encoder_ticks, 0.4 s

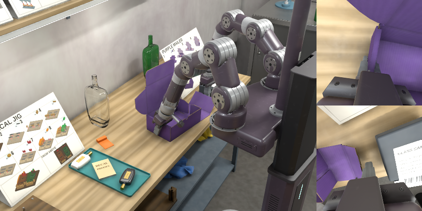R joints 15 55 22 81 8 23 -21, 472 -284 829, 0 6 -100, -1 -100 -6, 0. L joints -13 26 89 41 -46 6 57, 475 113 805, 36 0 -93, -1 -100 0, 13. Torso joints 776. Base. Camera -522 1204 1882, 57 -63 -53, -74 -67 -1
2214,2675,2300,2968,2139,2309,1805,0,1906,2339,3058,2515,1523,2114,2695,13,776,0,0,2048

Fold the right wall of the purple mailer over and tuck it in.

2209,2703,2305,2950,2139,2291,1801,0,1907,2352,3077,2475,1514,2116,2705,0,775,0,0,2048
